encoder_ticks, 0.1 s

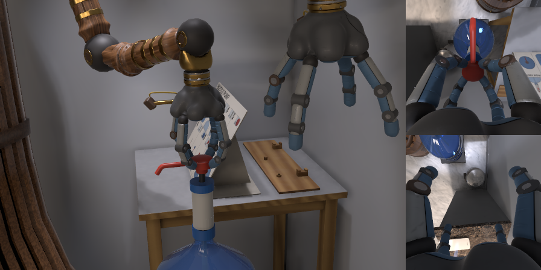R joints -29 63 60 50 -45 -92 5, 881 -114 384, 4 8 -100, 95 -31 1, 195, tips 0 -110 179, 109 0 179, 0 109 179, -109 0 179. L joints 3 13 -31 94 7 -105 14, 586 37 217, 0 0 -100, -97 26 0, 45, tips 0 30 177, 31 0 178, -1 -35 178, -34 0 178. Torso joints 643. Base. Camera 947 -871 605, -34 88 -32, 94 35 -3
1720,2764,2731,2617,1531,1007,2108,195,0,-110,179,109,0,179,0,109,179,-109,0,179,2087,2198,1699,3117,2126,856,2203,45,0,30,177,31,0,178,-1,-35,178,-34,0,178,643,0,0,2048

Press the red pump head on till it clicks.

1716,2762,2732,2626,1531,1004,2105,195,0,-110,179,109,0,179,0,109,179,-109,0,179,2087,2196,1699,3121,2124,854,2203,31,0,0,159,-16,0,146,0,13,147,12,0,148,643,0,0,2048
